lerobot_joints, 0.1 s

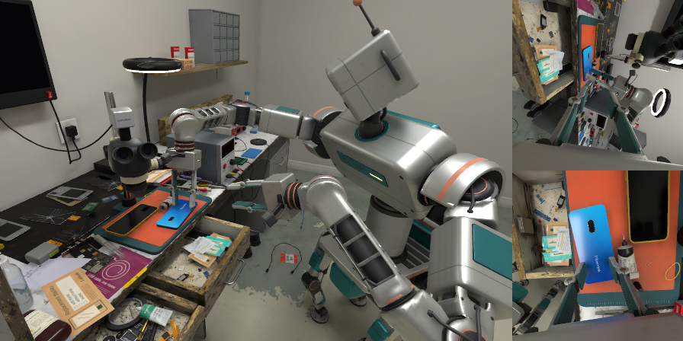R joints 135 38 -91 82 -114 102 139, 763 -242 139, 12 15 -98, 80 -60 0, 48. L joints 97 35 -50 125 -136 63 93, 654 -17 260, 45 -82 -35, 17 -30 94, 42. Torso joints 76. Camera 894 608 654, -39 -82 -43, -91 41 3
{"right_j1.pos": 134.7, "right_j2.pos": 38.2, "right_j3.pos": -91.4, "right_j4.pos": 81.6, "right_j5.pos": -113.6, "right_j6.pos": 102.0, "right_j7.pos": 139.0, "right_grip.pos": 33, "left_j1.pos": 97.2, "left_j2.pos": 35.2, "left_j3.pos": -50.4, "left_j4.pos": 124.9, "left_j5.pos": -136.3, "left_j6.pos": 63.1, "left_j7.pos": 92.8, "left_grip.pos": 29, "t1.pos": 75.6}

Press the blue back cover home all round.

{"right_j1.pos": 135.7, "right_j2.pos": 38.1, "right_j3.pos": -91.5, "right_j4.pos": 81.4, "right_j5.pos": -113.5, "right_j6.pos": 103.1, "right_j7.pos": 138.5, "right_grip.pos": 33, "left_j1.pos": 97.6, "left_j2.pos": 35.2, "left_j3.pos": -50.3, "left_j4.pos": 125.1, "left_j5.pos": -136.4, "left_j6.pos": 63.4, "left_j7.pos": 92.9, "left_grip.pos": 29, "t1.pos": 74.6}
